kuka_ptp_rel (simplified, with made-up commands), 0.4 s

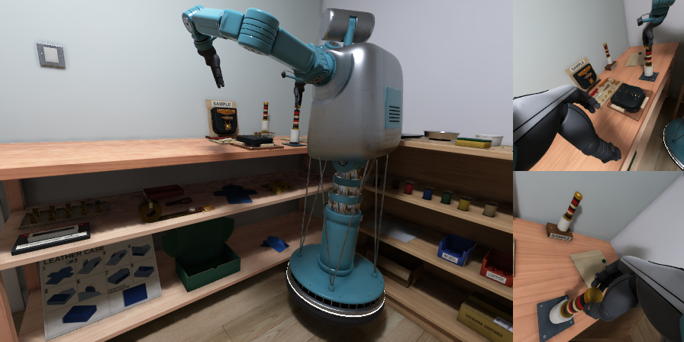R joints 137 8 -108 118 107 -99 158, 382 -79 1043, 0 0 -100, 50 -86 0, 30, tips 16 23 124, 24 67 125, 6 68 125. L joints 73 101 -47 97 133 -84 -27, 356 450 1102, -19 -28 -94, -82 58 0, 81, tips 15 1 124, 21 -95 126, 5 -95 125. Torso joints 266. Base. Camera -459 1005 996, 70 -67 -24, -68 -73 5

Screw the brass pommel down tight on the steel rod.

R: PTP_REL {A1 -0.40, A2 11.25, A3 2.67, A4 14.81, A5 -18.78, A6 9.88, A7 -27.41}
R: GRIP(43.0)
R: SET_thumb({thumb_x 0.4, thumb_y -6.3, thumb_z 0.1})
R: SET_index({index_x 0.0, index_y 6.8, index_z 0.0})
R: SET_middle({middle_x 0.0, middle_y 6.8, middle_z 0.1})
L: PTP_REL {A1 -0.02, A2 -0.07, A3 0.02, A4 -0.01, A5 -0.05, A6 0.00, A7 0.04}
L: GRIP(80.7)
